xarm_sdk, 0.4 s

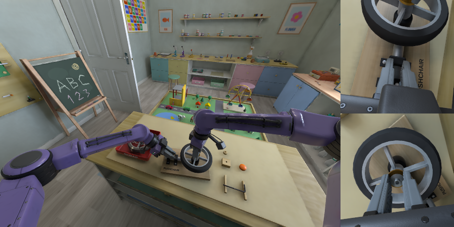R 459 -152 119, 0 0 -100, -79 61 0, 22. L 483 -34 67, -15 -71 -68, -98 21 0, 15. Base. Camera 135 -4 602, 80 -4 -60, -5 -100 0
right.set_servo_cartesian([459.0, -151.7, 118.6, 179.9, -0.1, -127.6])
right.set_gripper_position(201)
left.set_servo_cartesian([483.1, -34.0, 67.2, -179.6, -46.8, -102.2])
left.set_gripper_position(135)
base.move(0.0, 0.0, 0.0)

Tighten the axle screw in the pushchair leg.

right.set_servo_cartesian([460.1, -151.8, 117.6, 179.8, -0.1, -182.7])
right.set_gripper_position(3)
left.set_servo_cartesian([483.2, -34.1, 57.5, -180.1, -45.9, -101.9])
left.set_gripper_position(131)
base.move(0.1, 0.0, 0.0)
